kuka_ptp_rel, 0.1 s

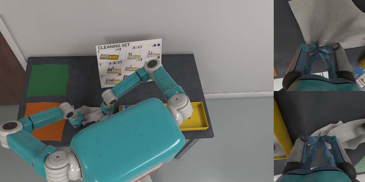R joints 65 26 -90 105 60 -68 75, 334 -36 833, 5 12 -99, 93 36 9, 0, tips 0 -9 120, 5 0 118, 0 4 117, -7 0 119. L joints 62 43 -93 105 -109 53 21, 354 123 812, -6 -24 -97, 55 -82 17, 6, tips 0 10 119, 9 0 118, 0 -9 119, -6 0 117. Torso joints 522. Base. Camera -212 164 2167, 39 -29 -87, -48 -87 8

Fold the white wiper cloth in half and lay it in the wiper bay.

L: PTP_REL {A1 -0.07, A2 0.18, A3 -0.03, A4 0.08, A5 -0.03, A6 -0.07, A7 -0.09}
L: GRIP(0.0)
